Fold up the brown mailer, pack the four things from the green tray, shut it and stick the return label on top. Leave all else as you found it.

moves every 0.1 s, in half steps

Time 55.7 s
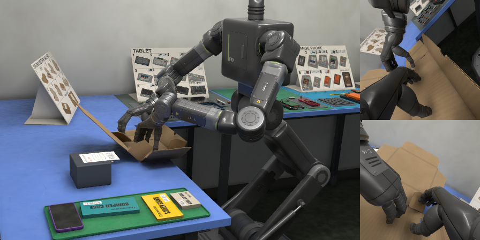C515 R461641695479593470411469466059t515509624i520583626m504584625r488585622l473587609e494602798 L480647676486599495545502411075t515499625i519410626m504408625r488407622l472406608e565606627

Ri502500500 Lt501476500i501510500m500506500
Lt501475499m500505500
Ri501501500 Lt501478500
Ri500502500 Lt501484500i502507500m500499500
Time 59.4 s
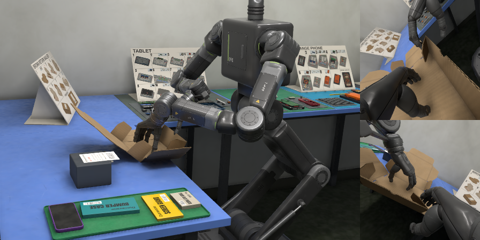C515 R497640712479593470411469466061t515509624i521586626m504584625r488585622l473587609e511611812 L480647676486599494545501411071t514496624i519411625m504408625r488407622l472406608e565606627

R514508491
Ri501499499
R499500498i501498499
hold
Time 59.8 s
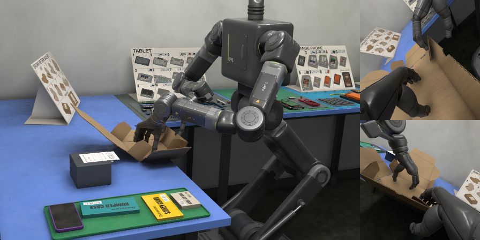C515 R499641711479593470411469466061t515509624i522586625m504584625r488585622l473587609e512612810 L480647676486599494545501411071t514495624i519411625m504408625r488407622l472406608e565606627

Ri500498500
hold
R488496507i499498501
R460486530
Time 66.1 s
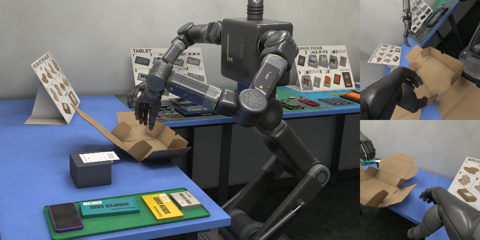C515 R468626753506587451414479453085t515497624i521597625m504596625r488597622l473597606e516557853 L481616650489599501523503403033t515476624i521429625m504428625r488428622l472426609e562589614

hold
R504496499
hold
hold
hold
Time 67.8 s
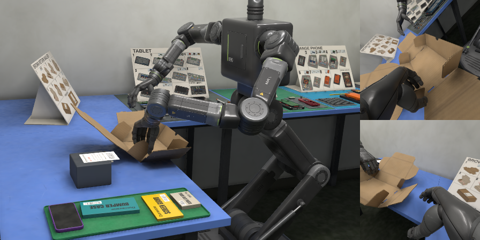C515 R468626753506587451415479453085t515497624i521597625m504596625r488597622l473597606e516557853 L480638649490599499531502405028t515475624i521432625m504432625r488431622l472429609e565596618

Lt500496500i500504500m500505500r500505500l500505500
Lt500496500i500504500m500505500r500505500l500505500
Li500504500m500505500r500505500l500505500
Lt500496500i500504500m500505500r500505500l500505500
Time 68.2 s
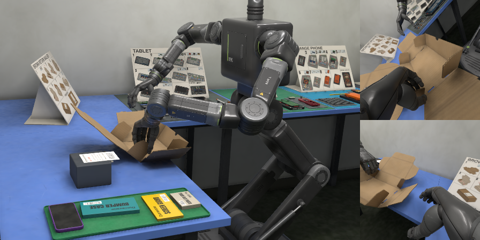C515 R468626753506587451415479453085t515497624i521597625m504596625r488597622l473597606e516557853 L480638649490599499531502405018t515470624i521436625m504438626r488437622l472435609e565596618

Lt500496500i500504500m500505500r500505500l500505500
Lt500496500i500504500m500506500r500505500l500505500
Lt500496500i500505500m500506500r500506500l500505500
Lt500496500i500505500m500506500r500506500l500505500
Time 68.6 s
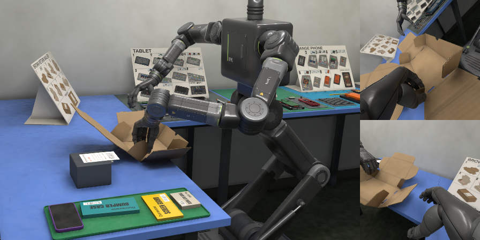C515 R468626753506587451415479453085t515497624i521597625m504596625r488597622l473597606e516557853 L480638649490599499531502405009t515466624i521441625m504444626r488442622l472441609e565596618

Lt500496500i500505500m500506500r500506500l500505500
Lt500496500i500505500r500505500l501505500
Lt500495500i500505500m500501499
Lt500499500i500503500m500502499r500503500l500503500
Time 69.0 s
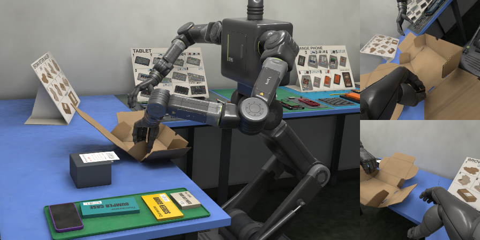C515 R468626753506587451415479453085t515497624i521597625m504596625r488597622l473597606e516557853 L480638649490599499530502405001t515463625i521447626m504447626r487448622l473447609e565596618

Lt500493497i500502498m500504498r500502499l500504500
Lt501487495i499505497m500506498r500503498
Lt502482493i499506497m501506497r501504498
L503500500498498501500t501484494r501502499
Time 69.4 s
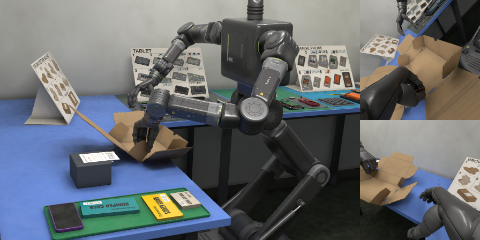C515 R468626753506587451414479453085t515497624i521597625m504596625r488597622l473597606e516557853 L480638649490599499531502405000t516461624i521447625m504449626r488451621l472450609e565596618

L512508508495492507500i500508497m501506497l500501500
L521518516492484512500
L526526522490478516500
L525530521490476519500
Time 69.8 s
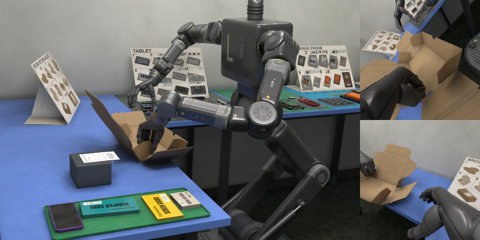C515 R468626753506587451415479453085t515497624i521597625m504596625r488597622l473597606e516557853 L483641652482598491541499409000t516461624i522447625m504449625r488450621l472451609e572599617

L519534520491476518500
L516536516493478516500
L509534511496486511500
L505530503
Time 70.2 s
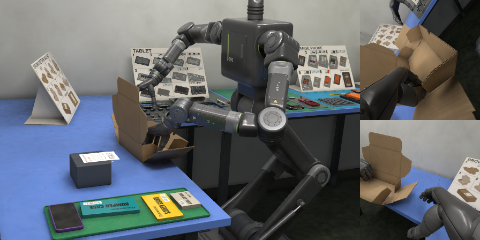C515 R468626753506587451415479453085t515497624i521597625m504596625r488597622l473597606e516557853 L485646655473595484552500415000t516461624i521448625m504450625r488451621l472451609e581604619

L503528500
L503534497
L503534497
hold
hold
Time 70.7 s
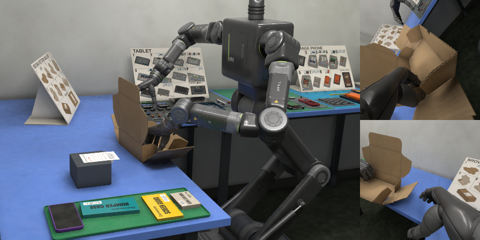C515 R469626754506587451415479453085t515497624i521597625m504596625r488597622l473597606e516557853 L485646656472595484552502415000t515463624i521449624m504451625r488451621l472451609e582604619

hold
R494530468501490504500t500496500i500504500m500505500r500505500l499504498
R493554441502482512500
R501540426502482512500
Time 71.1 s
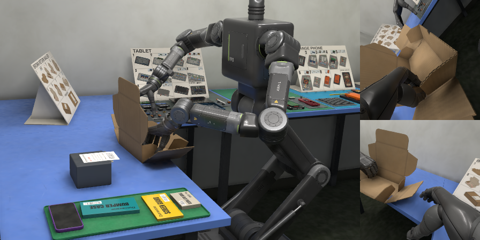C515 R468633747505587452420475446092t515493624i521600625m504601625r487601622l472599605e514565850 L485646656472595485552502415000t515463624i521450624m505451625r488451621l472451609e582604619

R512500430503490513500
R528468427504498517500l500502499
R539456418505506525500
R546460412505512527500e503598451
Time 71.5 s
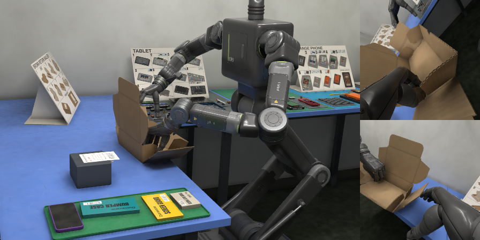C515 R474627732494589454424466445093t515493624i521601625m504601625r488602622l472601604e513579844 L485646656472595485552502415000t515463624i521450624m505451625r488451621l472451609e582604619

R548472408503516529500e506620430
R548490413500516528500e524626420
R547506422497512531500i501501501e546620420
R541520437498508535500e560598434
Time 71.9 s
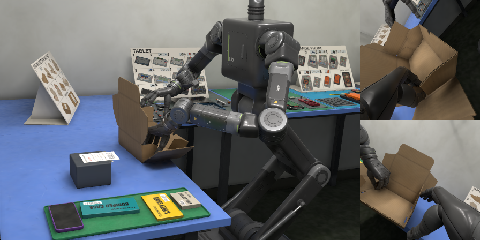C515 R482625718474586455426453452093t515493624i521601625m504601625r488602622l472601604e517602830 L485646656472595485552502415000t515463624i521450624m505451625r488451621l472451609e582604619

R531528450501506536500e562576446
R514526460507508528500
R496520467511508517500i501498501
R476510471515506503500i502498501
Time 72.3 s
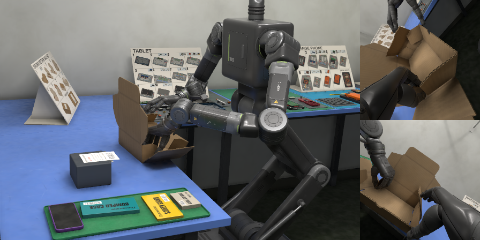C515 R485629710455580461434441455094t515493624i520602625m504601625r488602622l472601604e526615819 L485646656472595485552502415000t515463624i521450624m505451625r488451621l472451609e582604619

R463504471519504495500
R457500471519502489500i502498500
R459500472519502489500
R465504474524502491500i501498500
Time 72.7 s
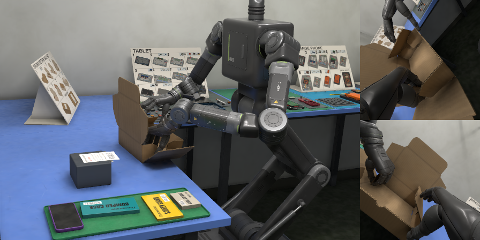C515 R478629705459587473429451449094t515491624i521600625m504601625r488602622l472601604e519616809 L485646656472595485552502415000t515463624i521450624m505451625r488451621l472451609e582604619

R475510476529500494500
R485516482536498496500e459494448
R490520485540498498500t500503501i501500500e462494448
R493520488541500502500
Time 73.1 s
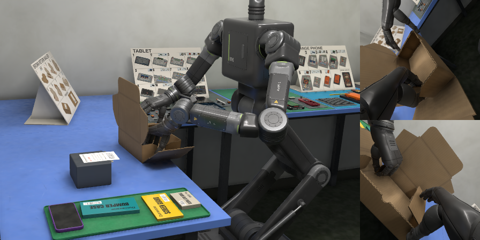C515 R476632703461592494429466439096t515489623i522600625m504601625r488602622l472601604e511616798 L485646656472595485552502415000t515463624i521450624m505451625r488451621l472451609e582604619

R495520491538502505500t500505501
R495514494525502502500t500506502
R495508497511502501500i500501500
hold
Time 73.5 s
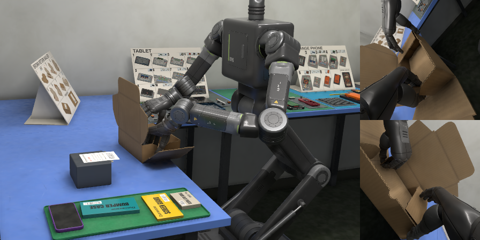C515 R476634702458591508429473435094t515492624i522601625m504601625r488602622l472601604e509616791 L485646656472595485552502415000t515463624i521449624m505451625r488451621l472451609e582604619

Rt500505501
hold
R496506501508502501500i499500500
R496514501521508503500
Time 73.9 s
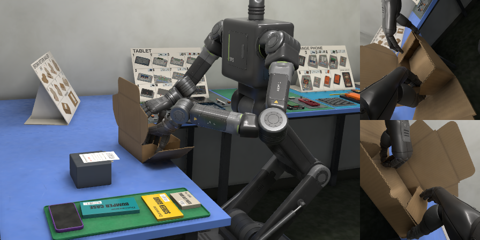C515 R476634702458590511428475435093t515493624i521602625m504601625r488602622l472601604e509616790 L485646656472595485552502415000t515463624i521449624m505451625r488451621l472451609e582604619

R499514506525502505500
R507510515519486505500t499503501i500499501
R506504523513470503500
R499502521509462498500t499500500 L505534496
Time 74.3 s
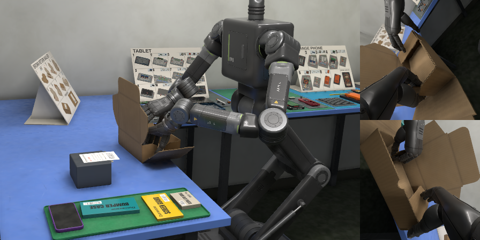C515 R477635706453586517438481424092t515496625i520604625m504602625r488602622l472601604e507615791 L485646656472595485552502415000t515463624i521449624m505451625r488451621l472451609e582604619

R489500515506462495500t500501499i501493501m500495500r500496500l500496502e469464560
R480500507506462495500i501494501
R476500502506460495500t500502499i501494500m500495500r500496500
R472500500506460495500i500494500m500497500r500497500l500498501
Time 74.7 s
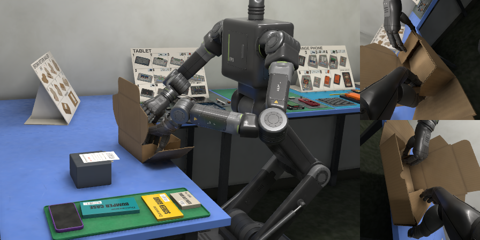C515 R474635707452587508460486409085t515498624i521600625m504597625r488598622l472597606e501608801 L485646656472595485552502415000t515463624i521450624m505451625r488451621l472451609e582604619

R472498497507462496500t500507500i500489500m500492500r500492500l500494502
R473498496507462496500t500512500i500486501m500488500r500489500l500490503
R475500495506462498500t500512500i500485501m500488500r500489500l500491502
R478502495504460499500t500511500i500486501m500489500r500489500l500491501
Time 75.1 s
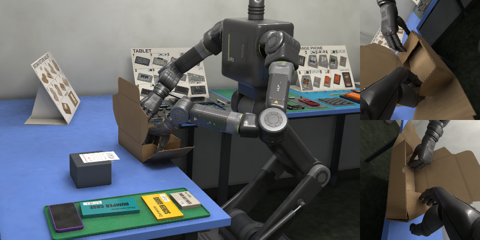C515 R469634705452588498486490402063t515509624i521589625m504584625r488586622l472587609e495599807 L485646656472595485552502415000t515463624i521450624m505451625r488451621l472451609e582604619

R482502494504460499500i500493500m500498500r500495500l500496500
R484502493506460501500t501520497i500487499m500496499r500495500l500496500
R484504493504462502500t503532493i500480498m500492499
R482504491503460500500t503534490i500477497m500488498
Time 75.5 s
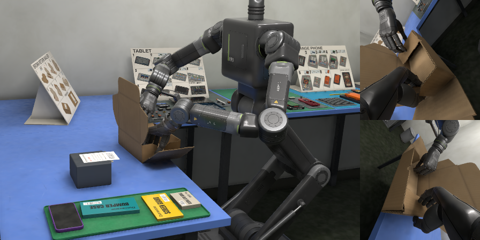C515 R467634704452587488513493401033t516529622i520577625m504577624r488580622l473582609e490591810 L485646656472595485552502415000t515463624i521450624m505451625r488451621l472451609e582604619

R481504493504460499500t499487502i501499500m500500501
R481500487503460500500t499480503
R483502486504462502500t498480503i501506501m500504501r500497500l500497500
R481504487504466502500t499493501
